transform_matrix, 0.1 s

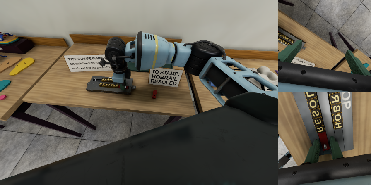R 510 -34 34, 1 1 -100, 92 -39 0, 26. L 419 285 313, 0 0 -100, 0 100 0, 110. Base. Head -17 56. Camera 182 -21 437, 53 -17 -83, -30 -95 0
right matrix: 0.387 0.922 0.007 0.510 0.922 -0.387 0.008 -0.034 0.010 0.004 -1.000 0.034; gripper: 0.026
left matrix: -1.000 -0.001 -0.003 0.419 -0.001 1.000 0.002 0.285 0.003 0.002 -1.000 0.313; gripper: 0.110
base: 0.000 0.000 0.000
head: -0.303 0.977

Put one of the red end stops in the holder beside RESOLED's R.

right matrix: 0.379 0.925 -0.001 0.509 0.925 -0.379 0.011 -0.033 0.010 -0.005 -1.000 0.041; gripper: 0.029
head: -0.304 0.976
